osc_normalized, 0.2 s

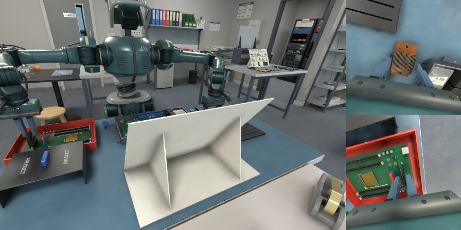R 380 -458 65, -1 0 -100, 0 -100 0, 17. L 475 305 40, -1 0 -100, 0 -100 0, 63. Base. Camera 1068 -214 419, -80 40 -44, 43 90 5

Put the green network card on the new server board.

[0.001, -0.001, -0.038, 0.000, 0.000, 0.000, 0.70, 0.000, -0.003, -0.031, 0.000, 0.000, 0.000, -0.15, 0.000, 0.000, 0.000]
